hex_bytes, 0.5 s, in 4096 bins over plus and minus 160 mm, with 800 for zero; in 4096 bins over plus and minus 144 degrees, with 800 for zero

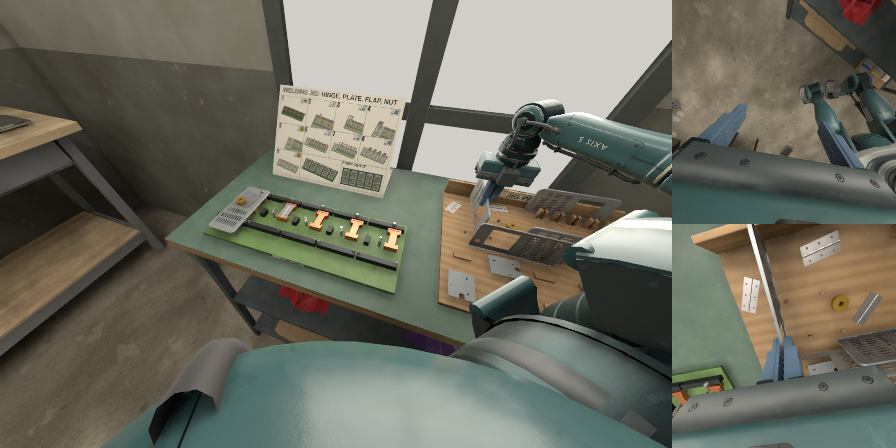R 392 379 452, 0 100 1, 94 0 -33, 3. L -410 268 40, 3 100 1, 100 -3 -3, 100. Base. Head -25 46. Camera 480, 0 72 70, 100 0 0

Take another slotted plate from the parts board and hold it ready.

76374433280C7F57F2FF6B3FAC475B78B89BA9E08A800800800800800
